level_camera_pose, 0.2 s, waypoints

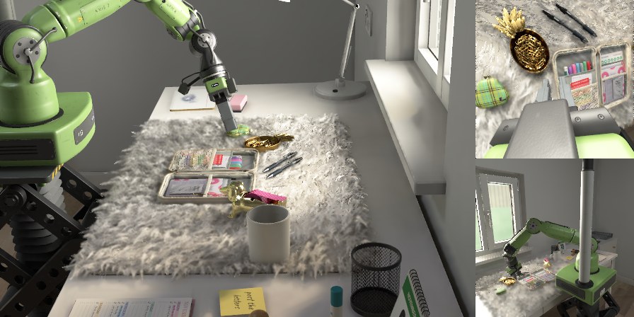R -48 623 1700, 28 89 -35, -7 -35 -93, 20. Camera 697, -2 39 92, 100 5 0
R488656675528589465493465407020

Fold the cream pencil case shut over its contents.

R488658675529589465493466406020
